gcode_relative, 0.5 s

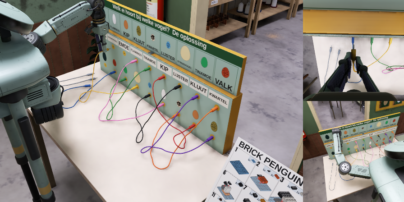R 680 310 225, 6 -1 -100, 2 -100 1, 12. Base. Camera -58 -990 922, 52 63 -58, 77 -64 0

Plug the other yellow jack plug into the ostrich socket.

G91 G1 X6.9 Y1.6 Z2.7 A-0.5 B0.0 C-0.3 S0.0
